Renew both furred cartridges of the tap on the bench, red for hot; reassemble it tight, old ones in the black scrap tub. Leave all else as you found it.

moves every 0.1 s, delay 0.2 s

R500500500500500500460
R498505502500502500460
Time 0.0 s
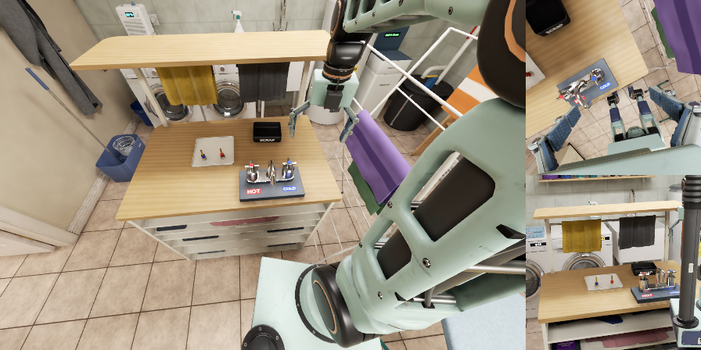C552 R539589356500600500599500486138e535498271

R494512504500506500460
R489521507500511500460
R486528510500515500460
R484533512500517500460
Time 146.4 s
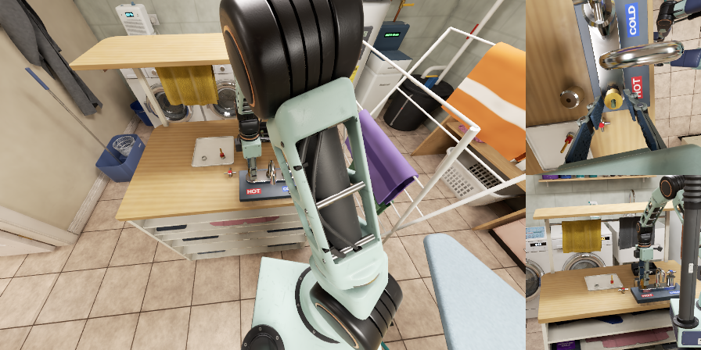C552 R487638363500600500511500401046e504513297

R500500500500559500500
R500501500500560499500
R500500500500559499500
R500500500500546500460
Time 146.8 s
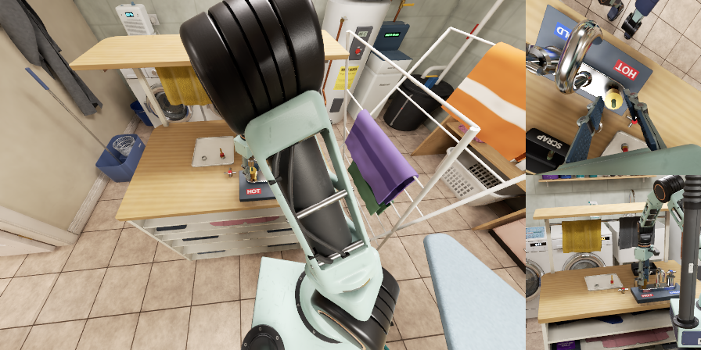C552 R487638363500600500429499429046e497515294

R500500500501522500460
R500500500500506500460
R500500500500500500462
R500500500
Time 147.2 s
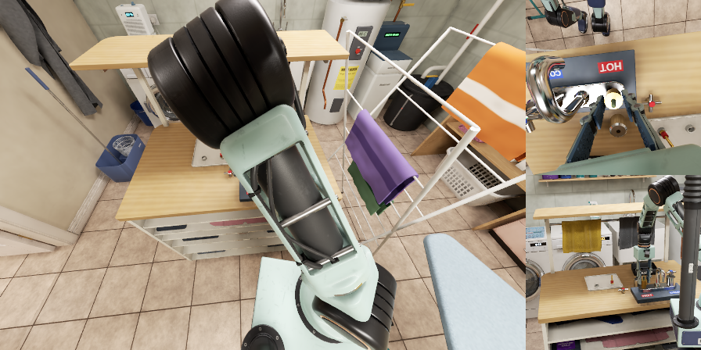C552 R487638363500600500403500476036e491517292

hold
R500500500500486500500
R500500500500463500500
R500500500500446500500
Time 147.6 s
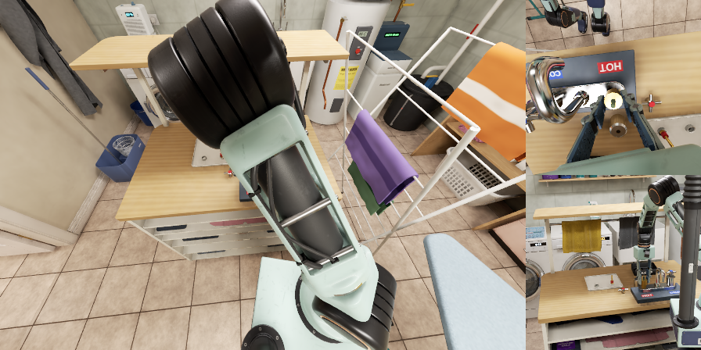C552 R487638363500600500404500473035e491517292

R500500500500442500500
R500500500500439500500
R500500500500439500500
R500500500500441500500
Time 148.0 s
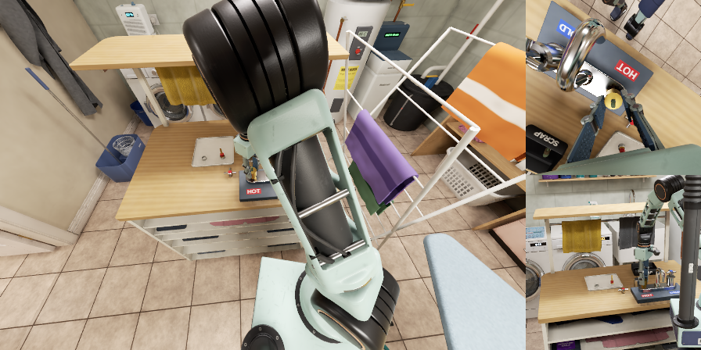C552 R487638363500600500451500413035e498514294

R500500500500441500500
R500500500500439500500e512498505
R500500501500439500500
R500500501500440500500
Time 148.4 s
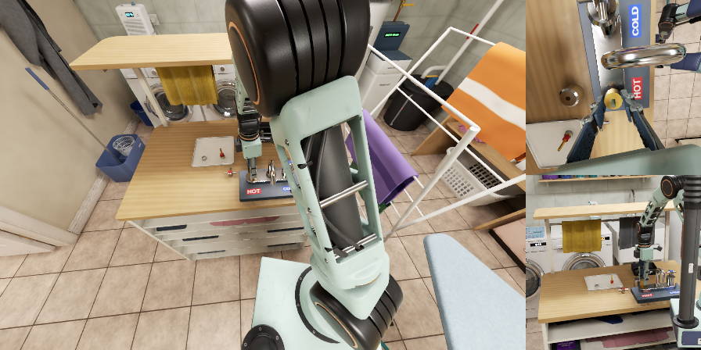C552 R487637363500600500537500407035e505513297

R500500501500441500500
R500500501500439500500
R500500501500441500500
R500500501500440500500
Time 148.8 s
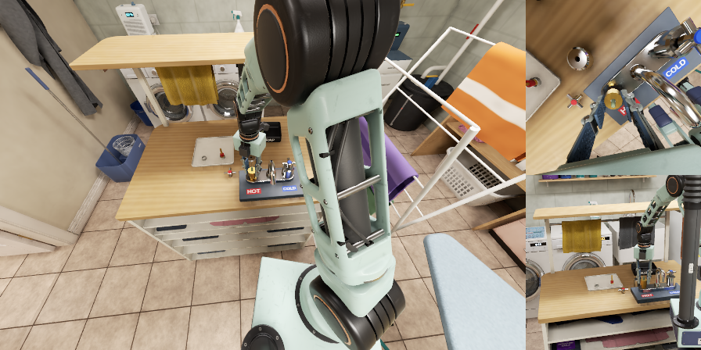C552 R487637363500600500592500461035e510512299

R500500501500440500500
R500500501500440500500
R500500501500440500500
R500500501500440500500
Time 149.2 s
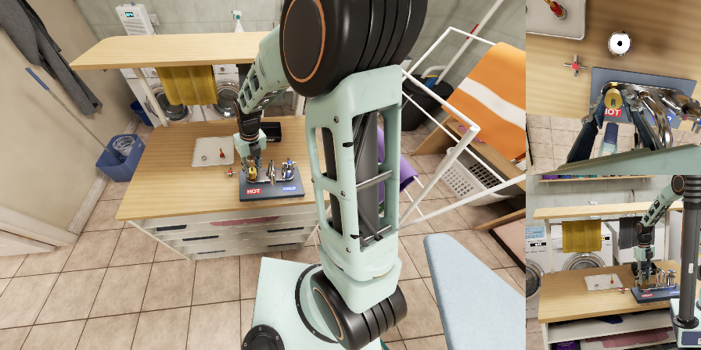C552 R487637363500600500582500557035e517511302

R500500500500440500500
R500500500500440500500
R500500500500440500500
R500500500500441500500
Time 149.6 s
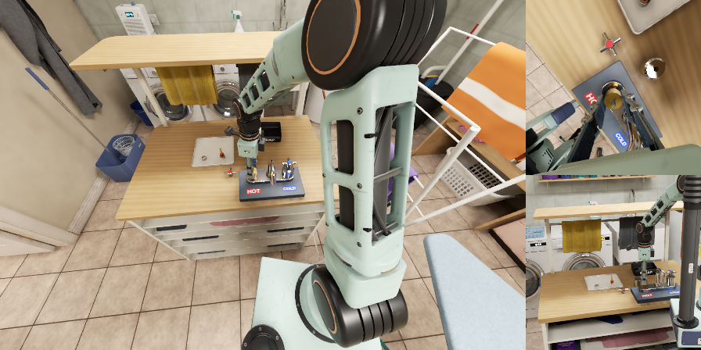C552 R488637363500600500506500600035e523512305

R500500500500440500500
R500500500500441500500
R500500500500440500500e512503506
R500500500500439500500
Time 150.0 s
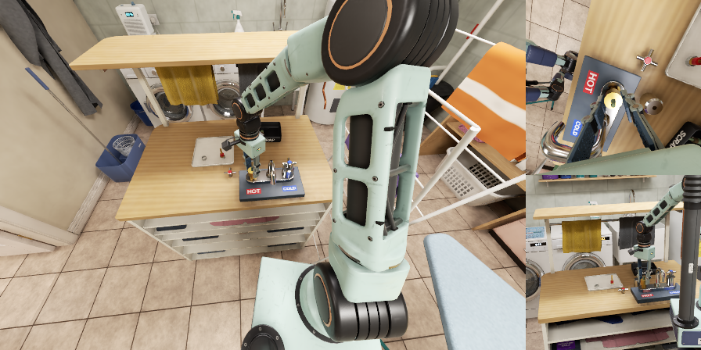C552 R487637363500600500426500568035e529513308

R500498500500440500500
R500497500500455500500
R500497500500478500500
R500497500500494500500
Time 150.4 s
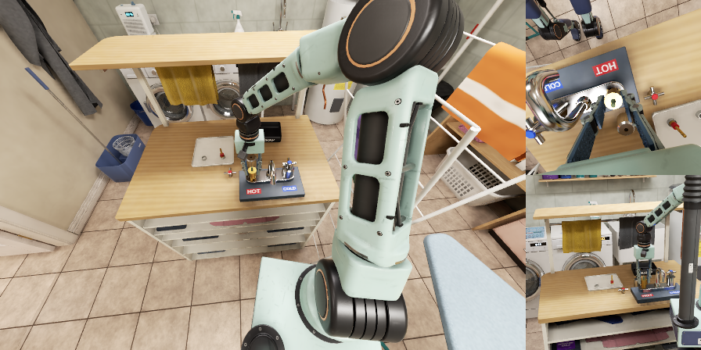C553 R487637363500600500401500487035e536515311

hold
hold
R500500500
hold
hold
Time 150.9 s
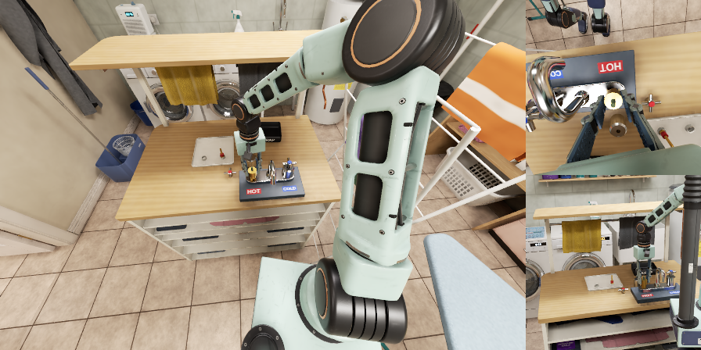C553 R487637363500600500403500475035e537516312

hold
R500500500500500500511
hold
hold
hold
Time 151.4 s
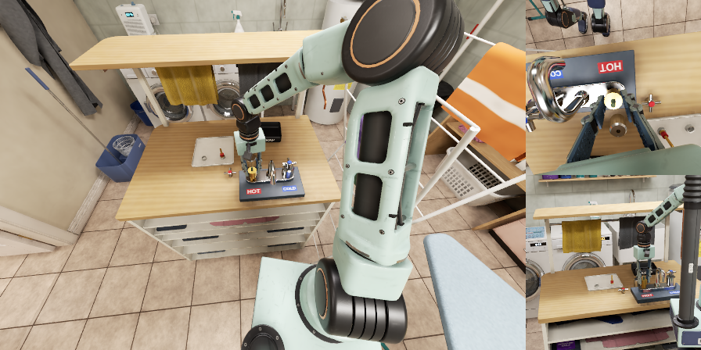C552 R487637363500600500403500475036e537516312

R500500499500509500500
R500500500500532500500
R500501500500552500500
R500501500500560500500
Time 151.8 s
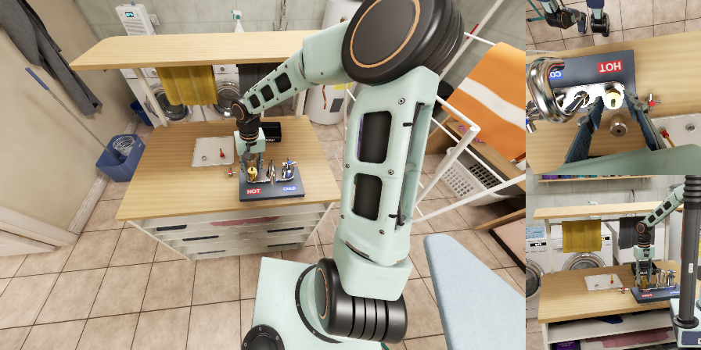C552 R487637363500600500402500480046e537516312

R500500500500559500500
R500499500500561500500
R500499500500559500500
R500500500500560500500
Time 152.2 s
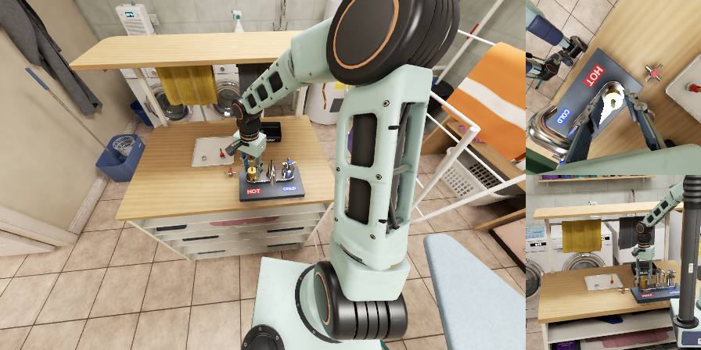C552 R487637363500600500419500559046e530514309

R500500500500560500500
R500500500500560500500
R500500500500560500500
R500500500500560500500
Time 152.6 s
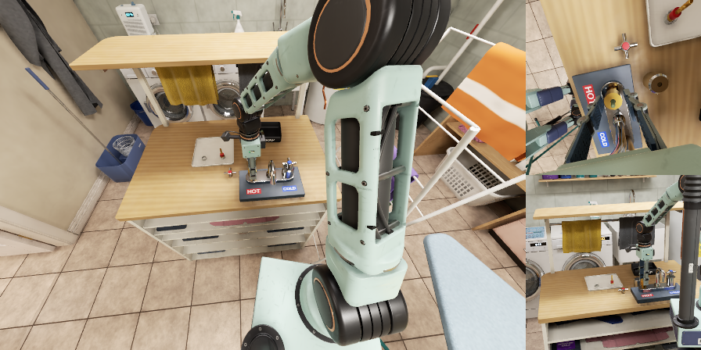C552 R487637363500600500484500599046e524512306

R500500500500560500500
R500500500500559500500
R500500500500560500500
R500500500500559500500
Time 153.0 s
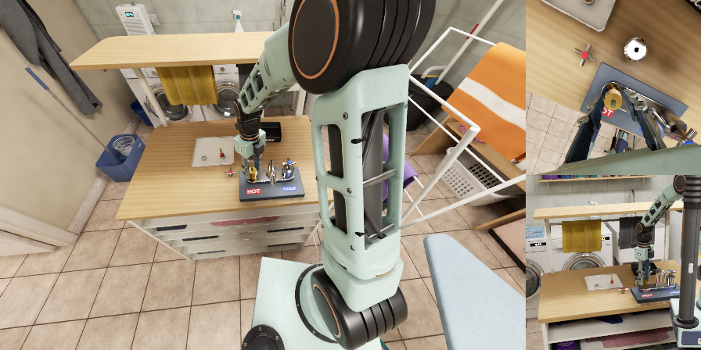C552 R487637363500600500575500566046e518511303

R500500500500559500500
R500500500500560500500
R500500500500559500500
R500500500500560500500
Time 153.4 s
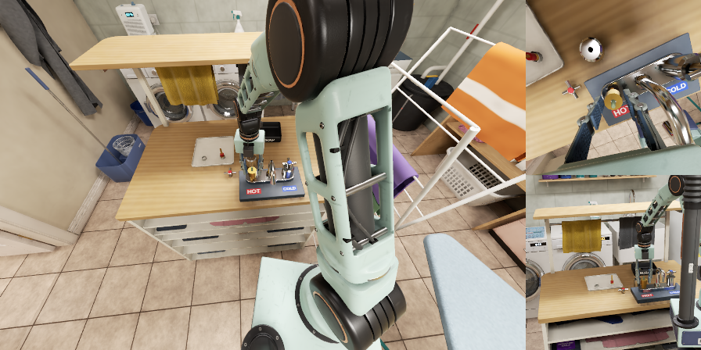C552 R487637363500600500598500481046e512512300

R500500500500560500500e482503492
R500500500500560500500
R499500499500560500500
R500500500500560500500
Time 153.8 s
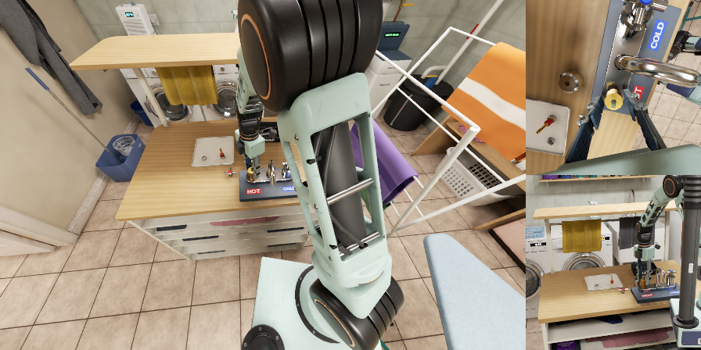C552 R487637363500600500548500412046e506512297

R500500500500560500500
R500500500500560500500
R500501500500560500500
R500500500500559500500
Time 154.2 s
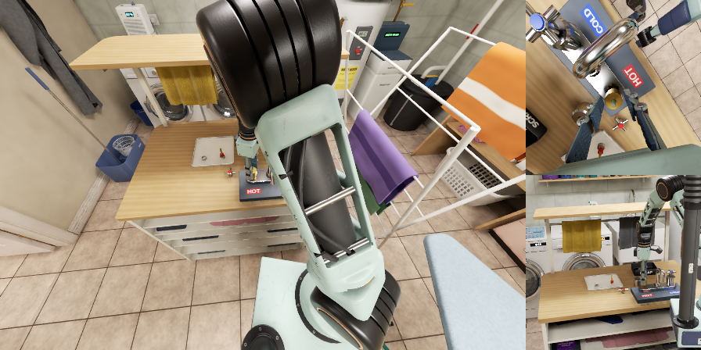C552 R487637363500600500460500408046e499514295

R500500500500549499460
R500500500500528499460
R500500500500508500460
R501500500500501500460
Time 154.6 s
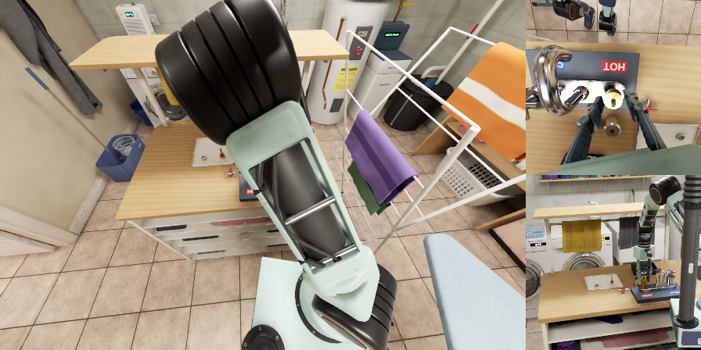C552 R487637363500600500408499461046e492517292

hold
hold
R500500500500490500500
R500500500500467500500
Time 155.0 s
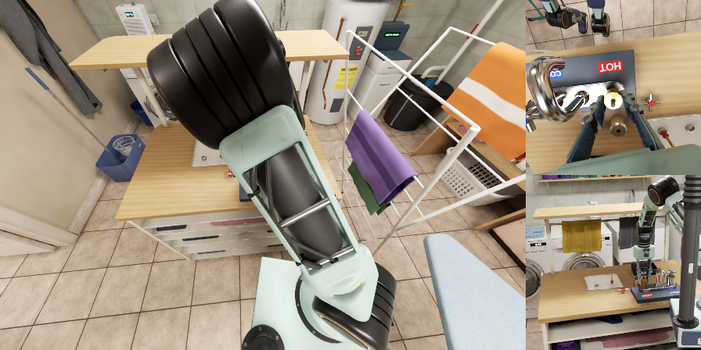C552 R487637363500600500403500476035e491517292

R500500500500449500500
R500500500500442500500
R501500500500441500500
R501500500500441500500
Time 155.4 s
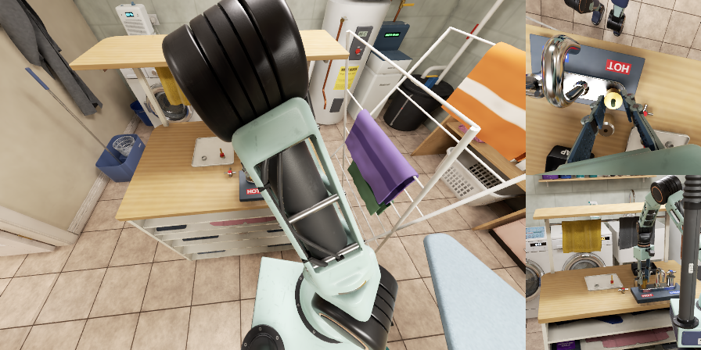C552 R487637363500600500421500438035e495515293

R501500500500441500500
R501500500500440500500
R501500500500441500500
R501500501500440500500
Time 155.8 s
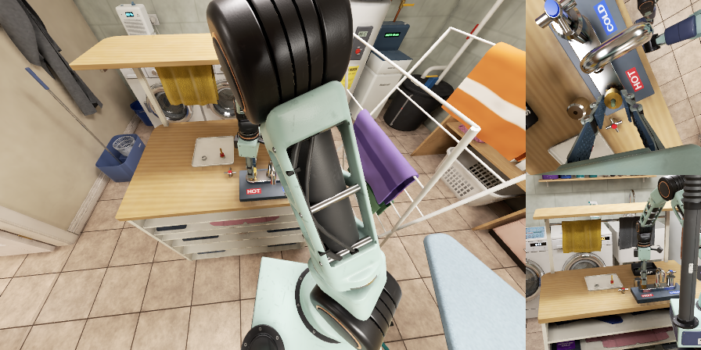C552 R487637363500600500498500400035e503513296

R501500501500442500500
R501500501500441500500
R501500501500442500500
R500500501500441500500
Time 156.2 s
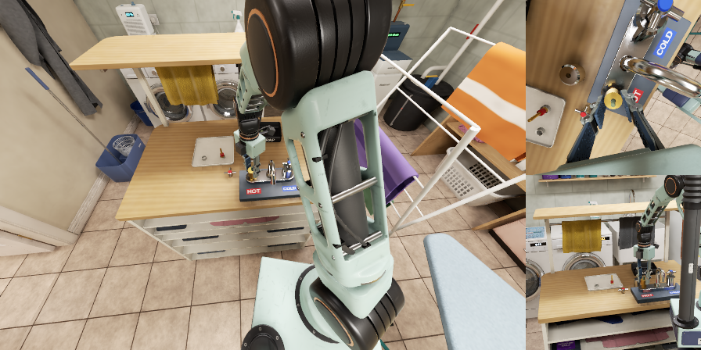C552 R487637363500600500577500436035e509512299

R500500501500441500500
R500500501500441500500e509500505
R500500501500440500500
R500500501500440500500
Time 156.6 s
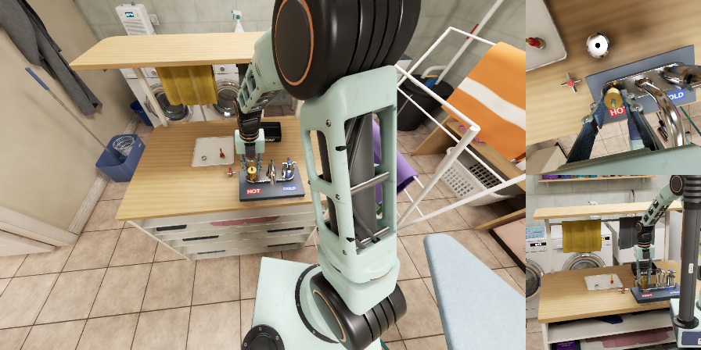C552 R487637363500600500598500518035e515511301

R499500501500441500500
R499500501500441500500
R499500501500441500500
R499501501500440500500
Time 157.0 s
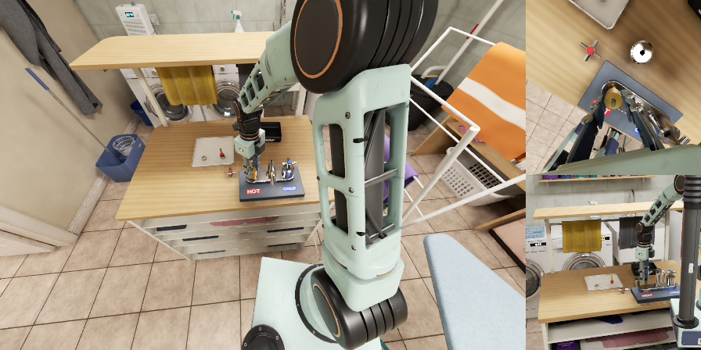C552 R488637363500600500548500588035e520512304

R499501500500441500500
R499501500500442500500
R499501500500441500500
R499501500500441501500
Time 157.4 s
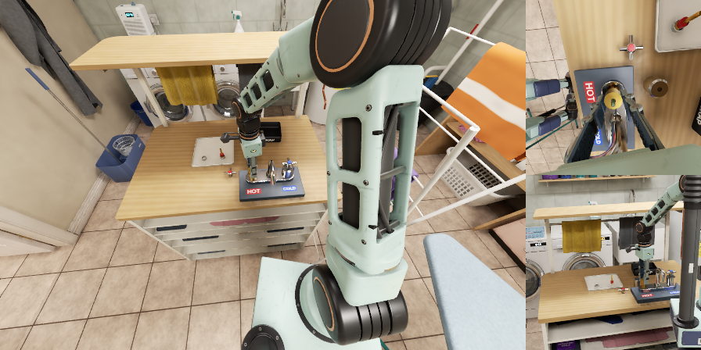C552 R488637363500600500462500592035e526512307

R500501500500441501500
R500501500500442500500
R500500500500441500500
R500499500500440500500
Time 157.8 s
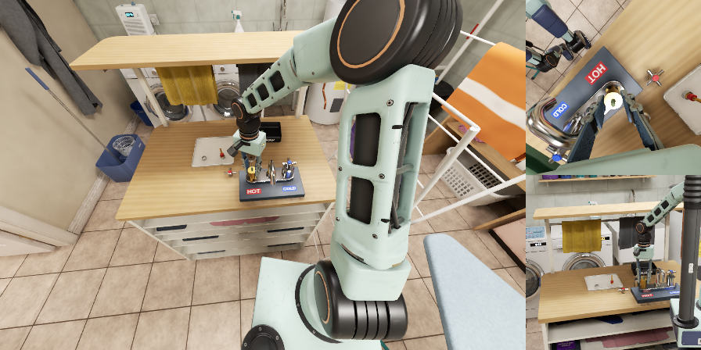C552 R487637363500600500404500529035e533514310

R500498500500450500500
R500498499499472500500
hold
R500500500
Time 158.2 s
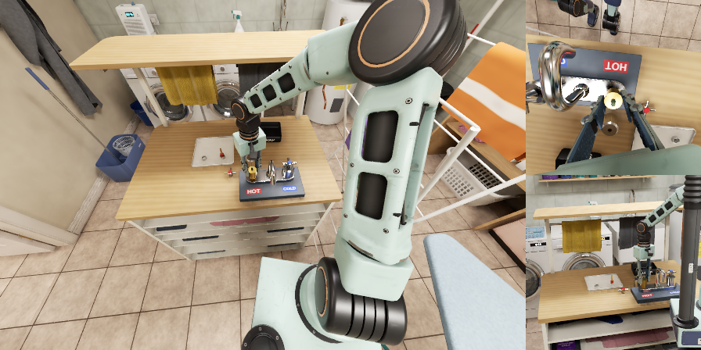C552 R487636363500600501414500449035e540517313

hold
R500496500500504500500
R500485500500514500500
R500474500500524500500
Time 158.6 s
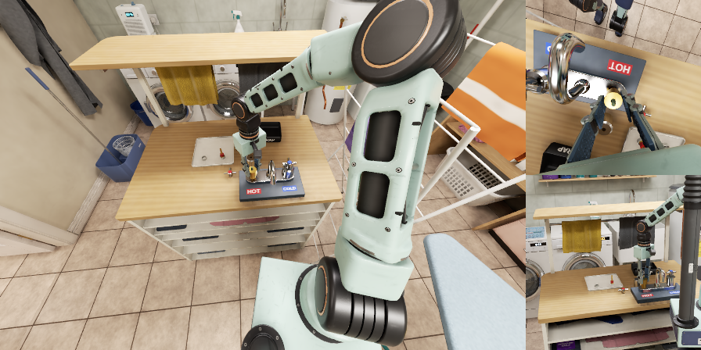C552 R487636363500600500418500442035e541517314

R500465499500532500500
R497465499500538500500
R492472498500546500500
R487486496500549500500
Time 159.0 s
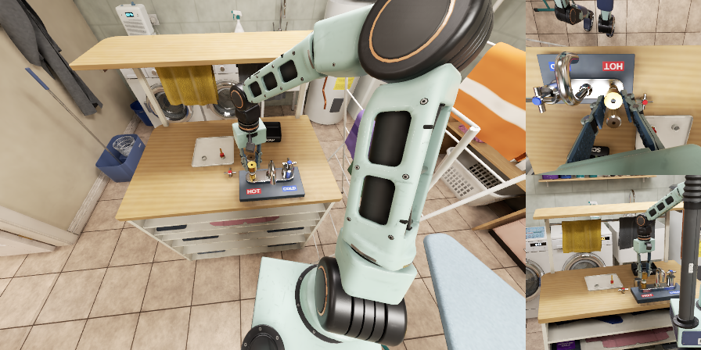C552 R488626363500600500404500471035e539512307

R483500494500551500500
R480513493500552500500
R477521492500553500500
R475524491500553500500
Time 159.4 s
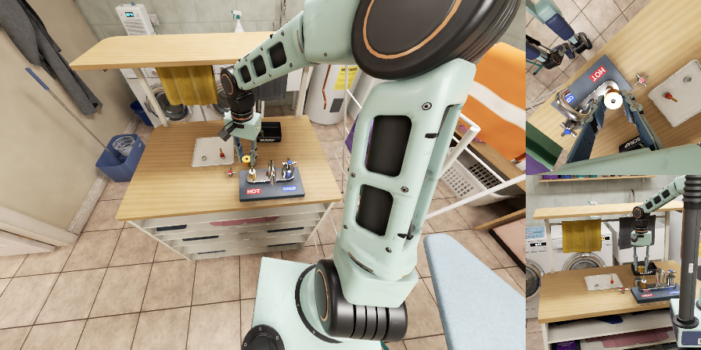C552 R483618362500600500406499533035e533509302

R475524491500553500500
R476524491500553500500
R475525492500553500500
R476524492501552501500
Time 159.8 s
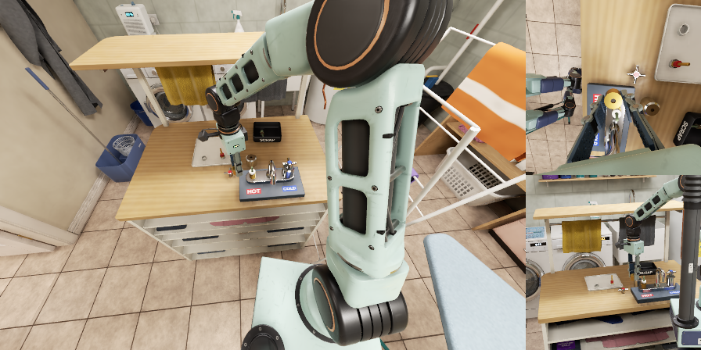C552 R472629358500600500466500594035e523511304

R477525491501553501500
R480526492500545500500
R487530496500527500500
R494530499500511501500
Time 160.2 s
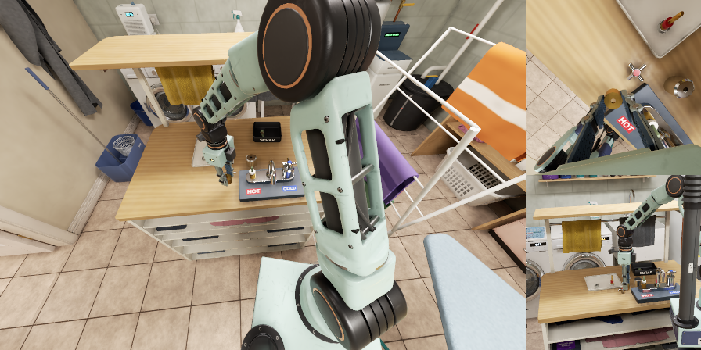C552 R462640354500600500543500590035e510515305

R499524499500503501500
R500514500
R500506500
R500501500
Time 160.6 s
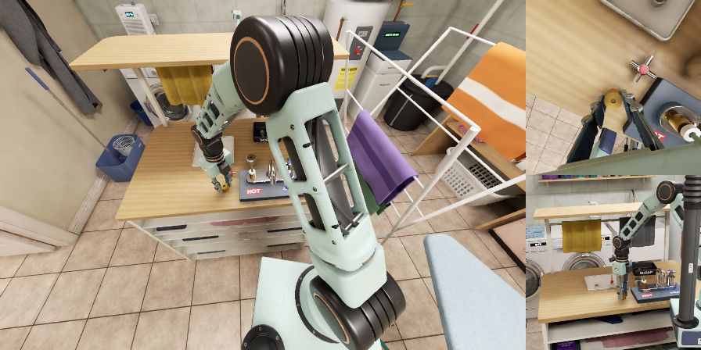C553 R458652353500600500565500576035e504521309

hold
hold
R500501500500500500515
hold
hold
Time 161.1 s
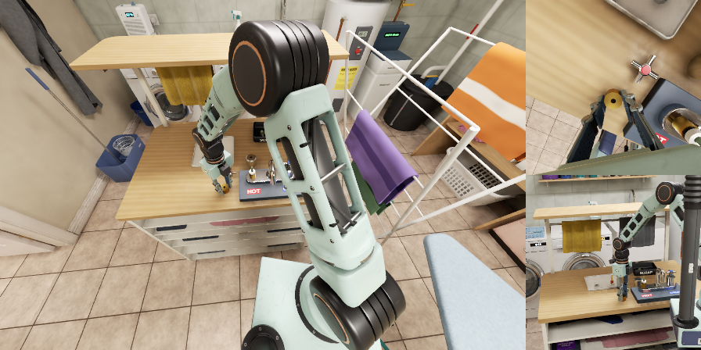C552 R458653353500600500564500576035e503522309

hold
hold
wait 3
R500490500
R500479500
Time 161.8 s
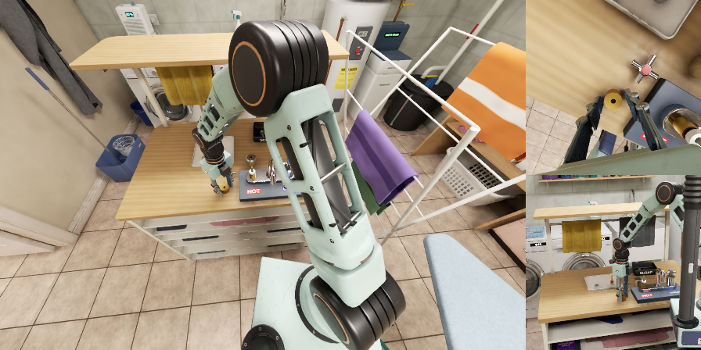C552 R458653353500600500564500576050e503522309

R500466500e507485484
R502460501500500500489
R510458503
R521461507
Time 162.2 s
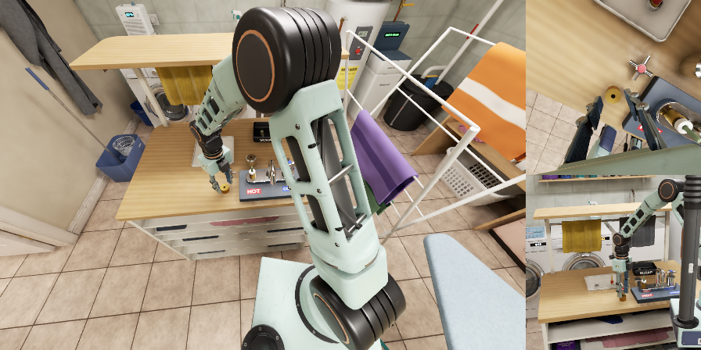C553 R458645353500600500564500577050e505518305

R533472511
R541481515
R544486516
R542488515
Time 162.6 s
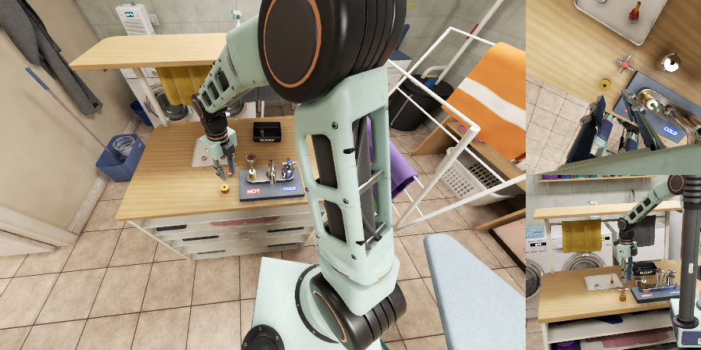C552 R467629356499600500564500577039e514510299

R534490511
R525493508
R513497505
hold
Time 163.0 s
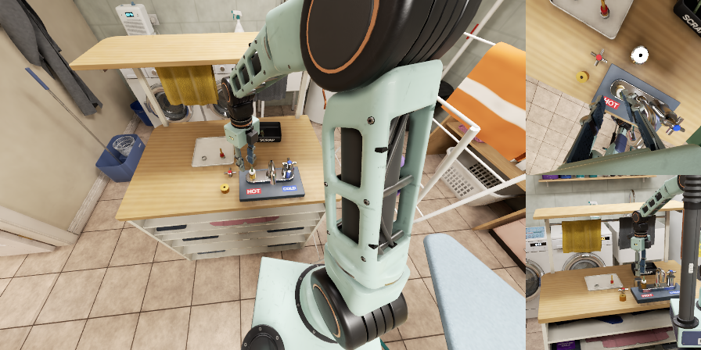C552 R482624361499600500564500576039e522507297

R500500500
hold
R500501500
R499508500
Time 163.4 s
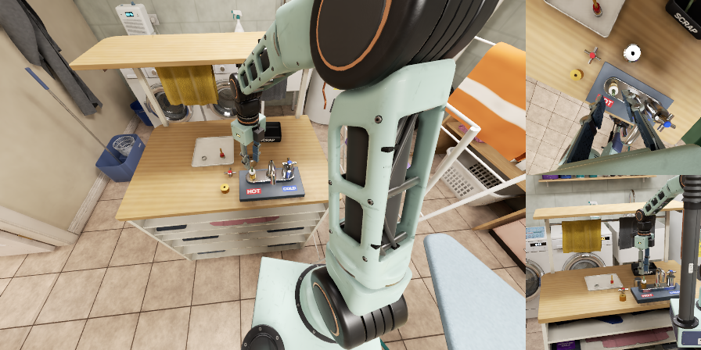C552 R487622363500600500564500576039e523507297

R500515500
R500521500
R500524499
R500522500
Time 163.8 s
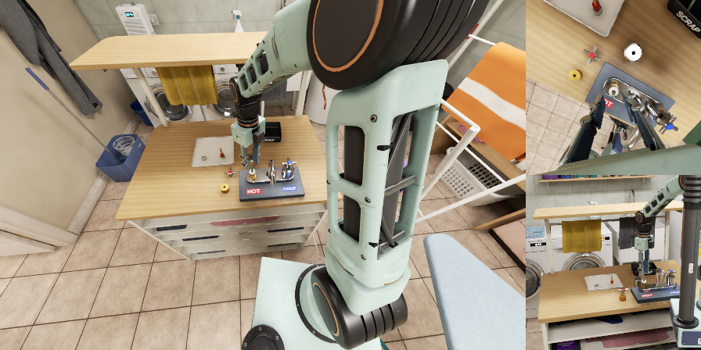C552 R487626363500600500564500576039e522508298

R500517500
R500509500
R500503500
hold
